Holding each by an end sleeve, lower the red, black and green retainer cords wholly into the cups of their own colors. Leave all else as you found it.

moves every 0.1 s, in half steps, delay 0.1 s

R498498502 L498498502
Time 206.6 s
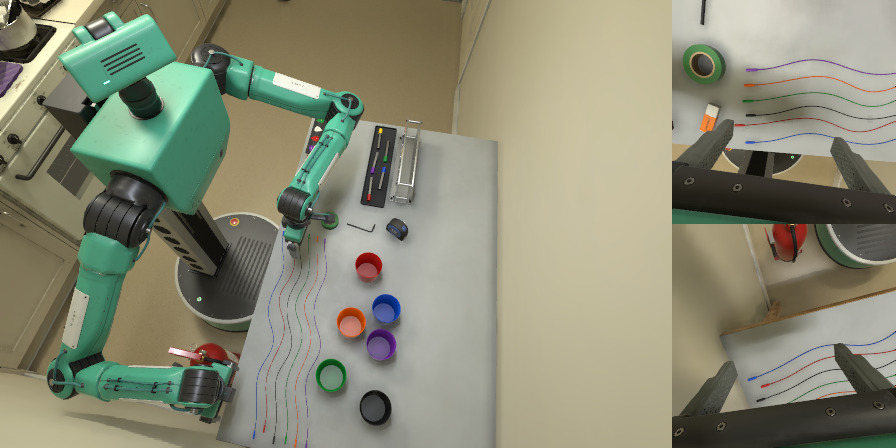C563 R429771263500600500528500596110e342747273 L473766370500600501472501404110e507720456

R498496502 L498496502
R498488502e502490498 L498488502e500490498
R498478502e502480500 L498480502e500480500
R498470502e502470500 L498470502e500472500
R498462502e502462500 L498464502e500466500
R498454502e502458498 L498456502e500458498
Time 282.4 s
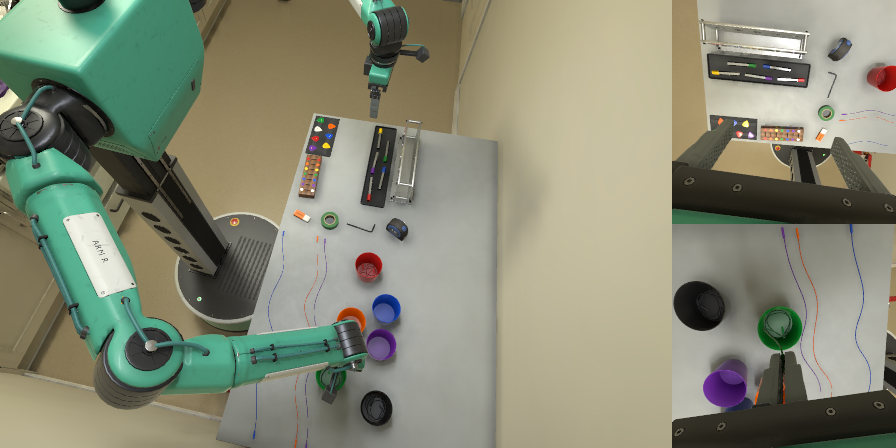C563 R498753276488599492401489512004e432640266 L529693440500600500472500404110e492641526

R499598492e521566533
R498590490501500496500e518570536
R497580492e514566536
R495568495e514560536
R493556497e511552533
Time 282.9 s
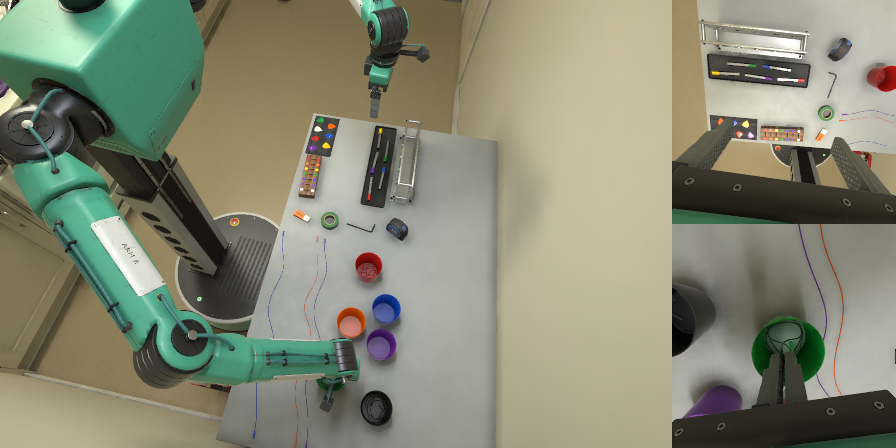C563 R497780274492600494401493512004e435658274 L529693440500600500472500404110e492641526

R496542499
R496520499
R496504501
hold
hold
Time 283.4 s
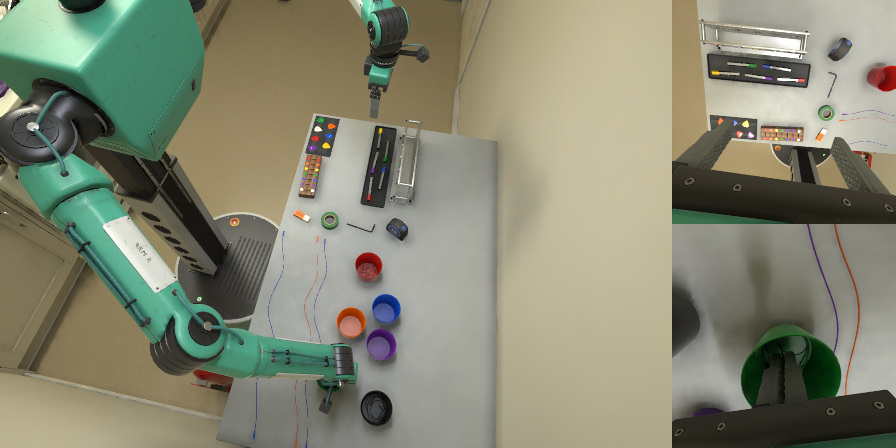C563 R497790273493600494401493512004e436666278 L529693440500600500472500404110e492641526

hold
hold
R500496500
hold
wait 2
R498496500500500500512
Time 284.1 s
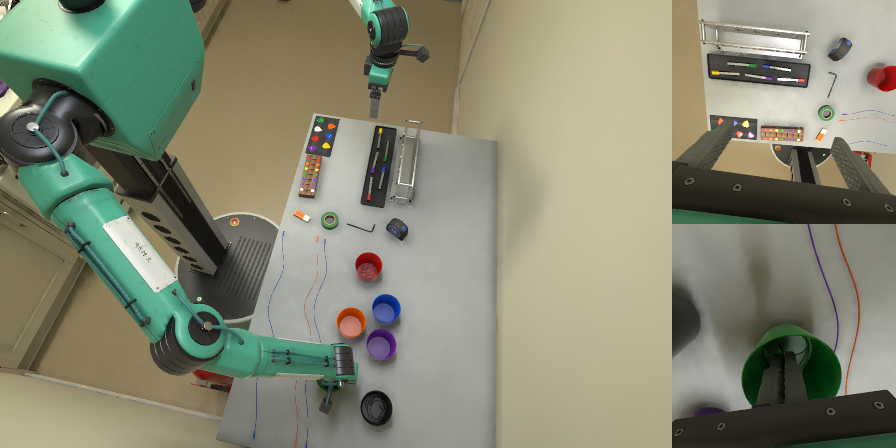C563 R497790273493600494401493512004e436666278 L529693440500600500472500404110e492641526

hold
hold
hold
hold
hold
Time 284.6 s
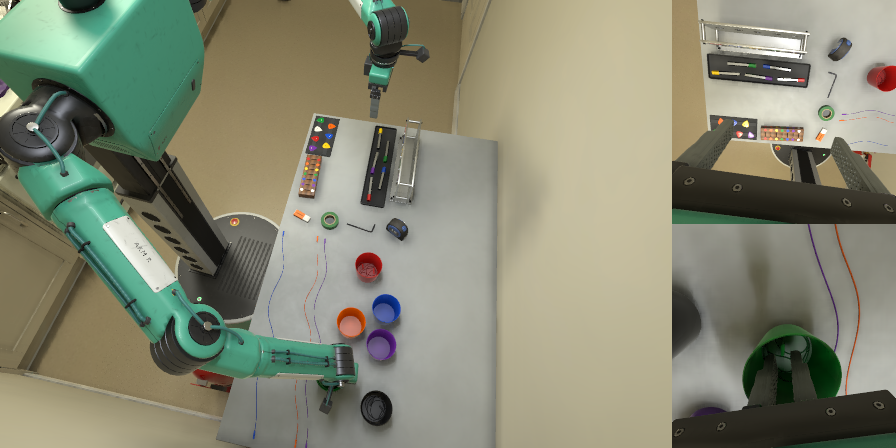C563 R497789273493600494401493512016e436666278 L529693440500600500472500404110e492641526

R496496503
R498482502
R500464502
R503444504
R503428506500500500504e498450476
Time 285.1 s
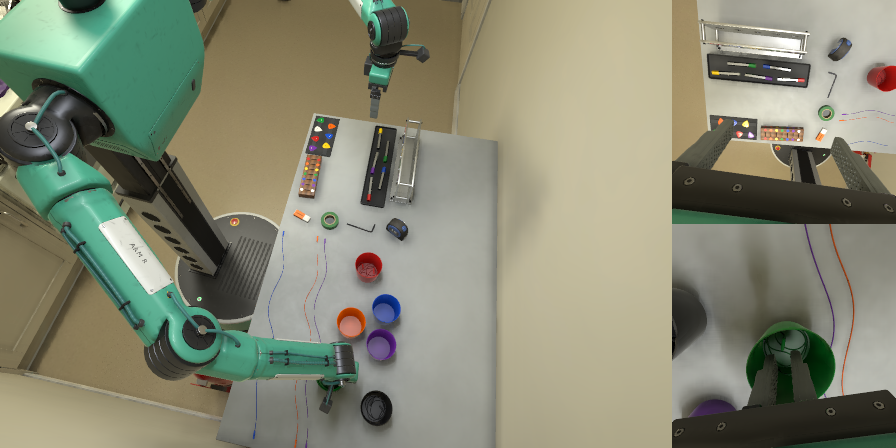C563 R497784273493600494401493512016e436663276 L529693440500600500472500404110e492641526

R503418504e494442473
R501416504500500500533e494446475
R498418502
R498424500500500502519
R498440500
